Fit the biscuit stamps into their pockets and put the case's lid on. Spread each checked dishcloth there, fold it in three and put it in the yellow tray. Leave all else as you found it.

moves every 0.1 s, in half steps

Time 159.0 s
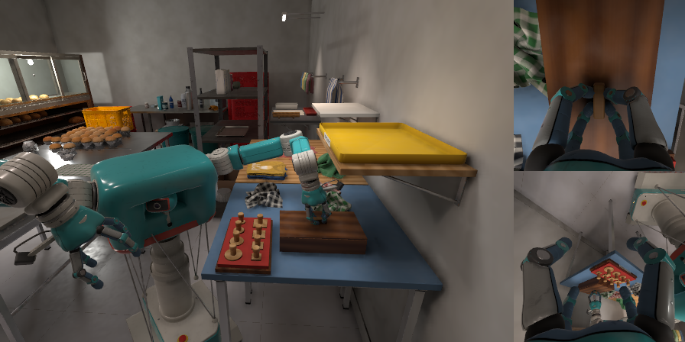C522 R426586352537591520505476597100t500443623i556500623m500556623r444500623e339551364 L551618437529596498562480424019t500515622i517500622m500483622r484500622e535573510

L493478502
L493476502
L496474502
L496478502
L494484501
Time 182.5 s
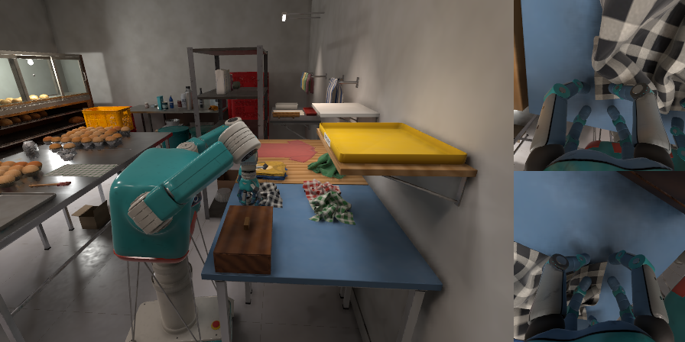C522 R490633490500600500409500542040t500474623i526500623m500527623r474500623e487548426 L486633527500600500586500449040t500526623i526500623m500473623r474500623e467575597

R498502499 L498502499
R498504499 L497502500
R499504502 L497502500
R499504502 L499502502
R497502500 L498504499
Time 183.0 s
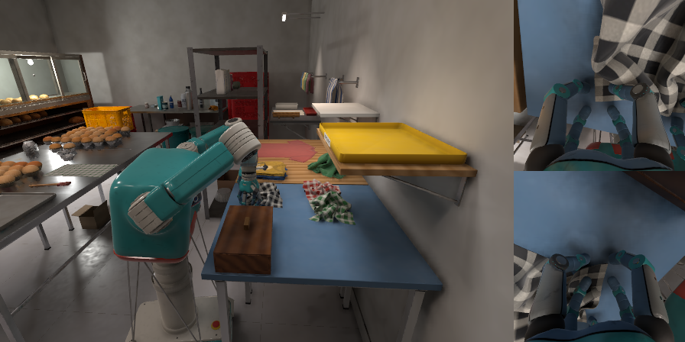C522 R490635490500600500409500542040t500474623i526500623m500527623r474500623e487548426 L486635527500600500586500449040t500526623i526500623m500473623r474500623e468575597

R498502499 L498504499
R498504499
L497504500
Rr499500501 L497504500500500500500
Lt500501501
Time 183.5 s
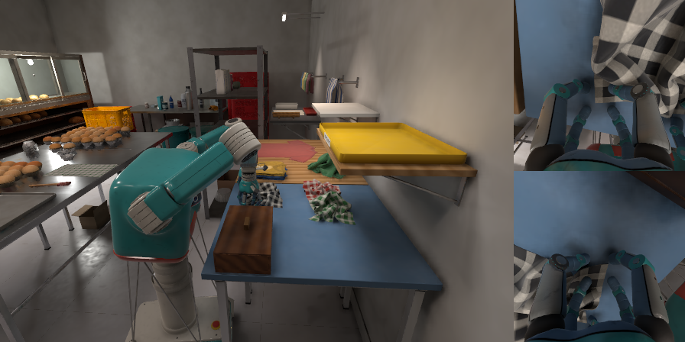C522 R490635490500600500409500542040t500474623i526500623m500527623r474500622e487548426 L486635527501600500586499449040t500526623i526500623m500473623r474500623e468576597

hold
Lt500501501
Lt500502501
Rr498500502
Rt500505500i496500500m500495500r503500501 Lt500496500i496500500m500505500r504500500
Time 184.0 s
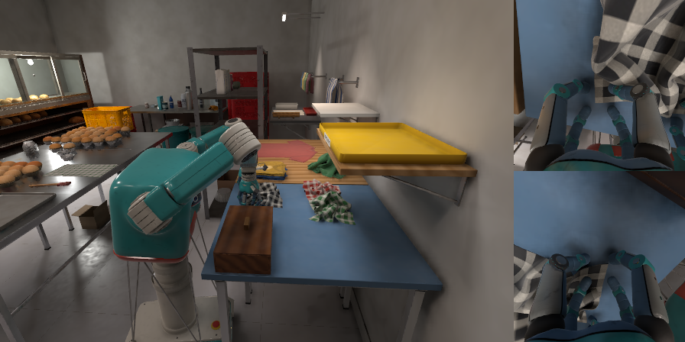C522 R490635490500600501409500542040t500474623i526500623m500527623r474500623e487548426 L486635527501600500586499449040t500526623i526500623m500473623r474500623e467576597

Rr504500501
Rt500506500i496500500m500495500r504500500 L497502500t500495500i496500500m500505500r504500500
Rt500506500i495500500m500495500r504500500 Lt500496500i496500500m500505500r504500500
Rt500505500i495500500m500495500r504500500 L500502500t500496500i496500500m500505500r504500500
Rt500506500i495500500m500495500r504500501 Lt500496500i496500500m500505500r504500500
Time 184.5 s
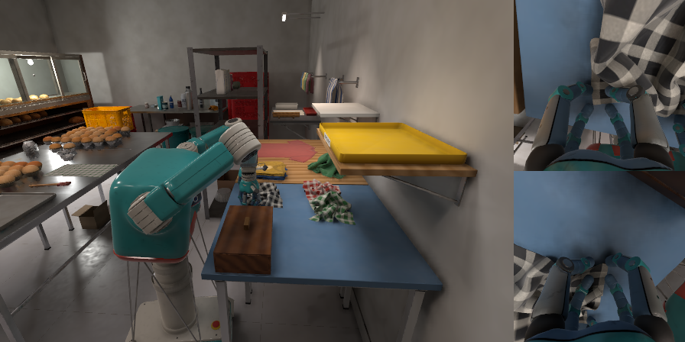C522 R490635490500600501409500542025t500482623i520500623m500520623r479500623e487548426 L486635527501600500586499449027t500520623i521500623m500479623r479500623e468576597

Rt500506500i495500500m500495500r504500501 Lt500496501i496500500m500505500r504500500
Rt500506500i495500500m500495500r504500501 Lt500496501i496500500m500505500r504500500
Rt500506500i495500500m500494500r504500501 Lt500496500i495500500m500505500r505500500
Rt500506500i495500500m500494500r504500501 L497504500t500496500i495500500m500506500r505500500
Rt500506499i494500499m500493499r505500500 Lt500495500i495500500m500506500r505500500
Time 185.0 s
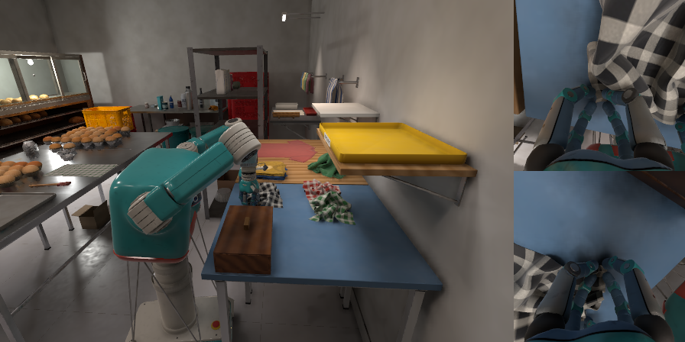C522 R490635491500600501409500542013t500489624i514500624m500515624r485500623e487548426 L486635527501600500586499449015t500514623i516500624m500486623r485500623e468576597

Rt500507499i494500500m500492499r506500500 Li494500500m500506500r505500500
Rt500502499i494500500m500492499r506500500 L497504500t500501499i493500499m500507499r506500499
Ri494500500m500497499r506500500 L497504500t500501499i492500499m500507499r507500499
R500504497i493500499r502500499 Li492500499m500507499r506500499
Ri492500501 Li493500499m500507501r506500500
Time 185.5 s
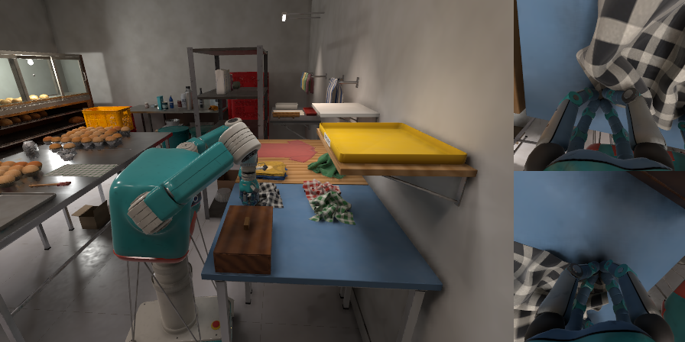C522 R490635491500600501409500542007t500492624i508500624m500512625r489500624e487548426 L486635527501600500586499449009t500515623i510500624m500493624r490500624e468576597

Ri491500501 L498502499i493500499m500507501r506500499
Rt500503499i491500499m500496498r504500498 Li492500501m500507500r508500501
R500504500t500514492i480500484m500479488r520500488 L500504500i491500500m500506499r509500500
Rt500525482i467500466m500466473r534500474 Li489500498r511500498
Rt500530474i462500452m500463463r540500461 L500506500t500488494i475500484m500525485r523500483
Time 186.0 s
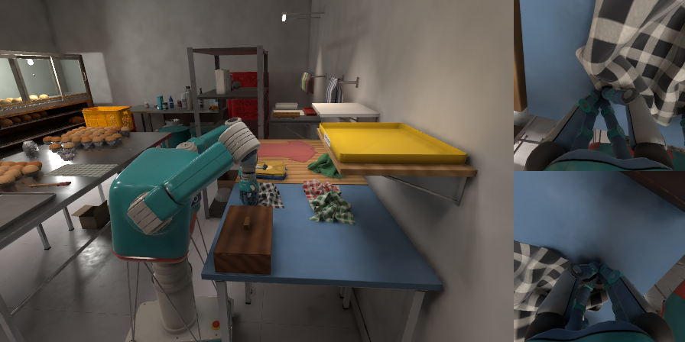C522 R490635490500600500409500542000t500494623i503500625m500506622r491500623e487548426 L486634527501600500586500449008t500514623i507500628m500494628r493500628e467575597

Ri461500454 L500504500t500477486i461500466m500542467r537500465
Rm500466465 Lt500500502i494500498m500508497r505500498
R500502500t500528476r538500463 L500502500t500502504i494500498r505500500
Lt500501503r506500499
Lt500496501
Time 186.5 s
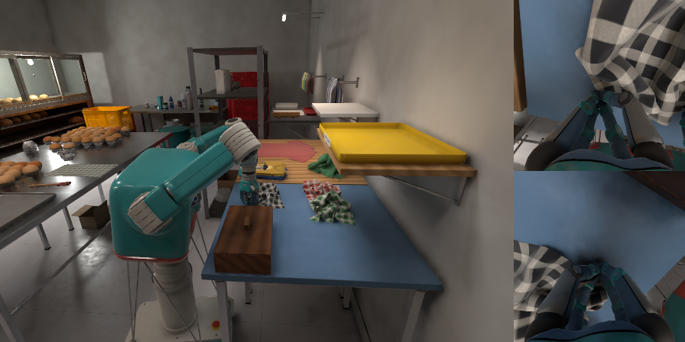C522 R490635490500600500409500542000t500494622i504500625m500505621r492500622e487548426 L486634527500600500586500449004t500509623i506500628m500492628r495500627e468575597

R500504500 Lt500495500
L497504500t500494499
Lt500493499i494500498m500508497
Lt500492498r505500498
R500502500 Lt500491496i487500494m500515494r511500495
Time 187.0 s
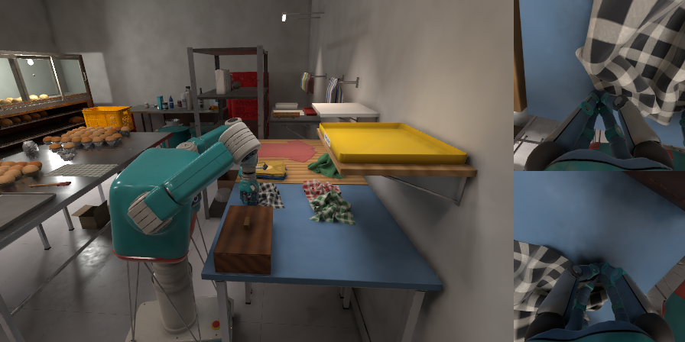C522 R490635490500600500409500542000t500494622i504500625m500505621r492500622e487548426 L486634527501600500586499449002t500507626i507500628m500492628r495500627e467575597

Lt500480486i466500479m500535478r532500480
R500504500 L497502500t500470475i452500459m500549458r546500460
Lt500467471i449500449m500553448r550500450
Lm500552448r550500450
R500502500
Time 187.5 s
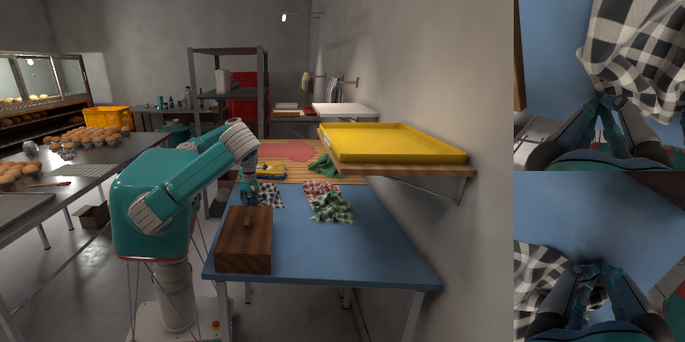C522 R490635490500600500409500542000t500494622i504500625m500505621r492500622e487548426 L486634527500600500586500449000t500505624i504500627m500494628r496500627e467575597

Lr549500450
hold
hold
hold
hold
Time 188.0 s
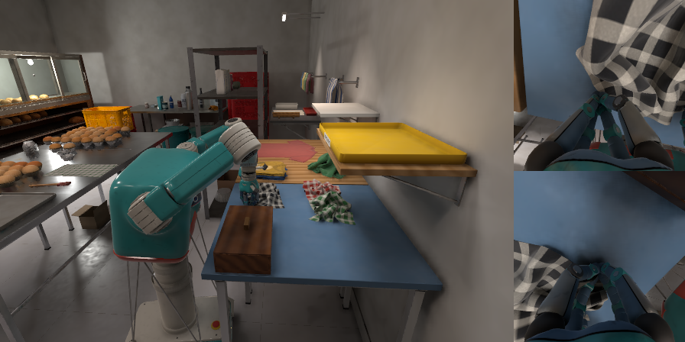C522 R490635490500600500409500542000t500494622i504500625m500505621r492500622e487548426 L486634527500600500586500449000t500505624i504500627m500494628r496500627e467575597

hold
hold
hold
hold
hold
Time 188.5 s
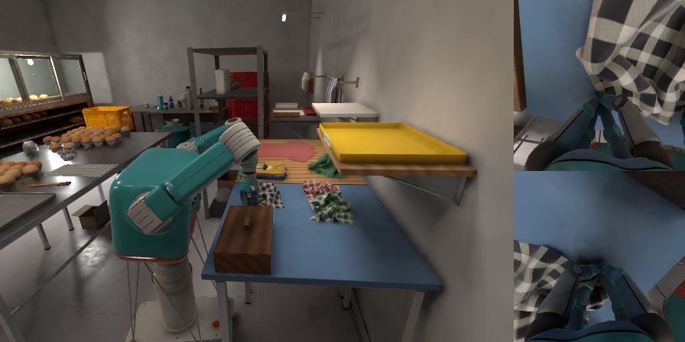C522 R490635490500600500409500542000t500494622i504500625m500505621r492500622e487548426 L486634527500600500586500449000t500505624i504500627m500494628r496500627e467575597

hold
R500496500 L499496502
R500488500 L500488503
R498478499 L500478503
R497470498 L500472503
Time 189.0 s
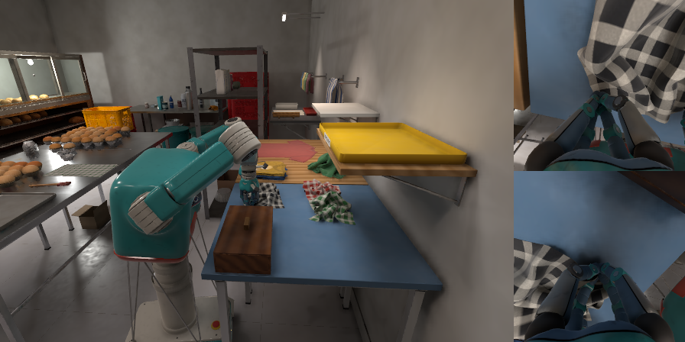C522 R490633490500600500409500542000t500494622i504500625m500505621r492500622e487547425 L486632527500600500586500449000t500505624i504500627m500494628r496500627e467574597

R498466496500504500500 L504470505500504500500
R499468494500508500500 L506470509500508500500
R499468492500510500500 L506470512500510500500t500492495i488500491m500513490r511500491
R497468490500510500500 L508470513500510500500t500494496i491500492m500510491r508500492
R499470492500510500500 L508470513500508500500t500494496m500510491
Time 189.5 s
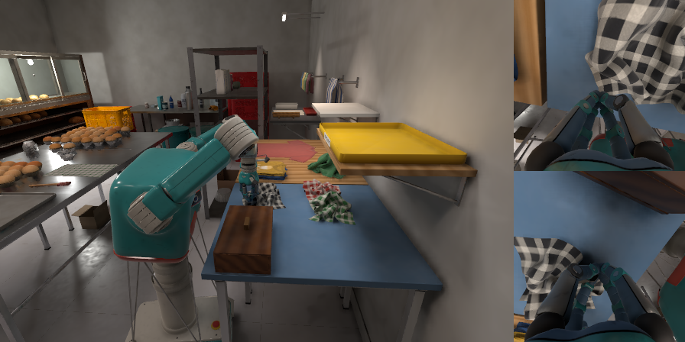C522 R490625488500600500412500548000t500494622i504500625m500505621r492500622e485543422 L488624530500600500582500443000t500506624i506500627m500493627r494500626e464572598

R499470492500510500500 L506472512500508500500t500491494i487500490m500514489r513500490
R498476493500510500500 L504478511500508500500t500495497i493500495m500508494r507500495
R498484496 L502482507500506500500
R500490497500502500500 L502490504t500496497
Lr507500496
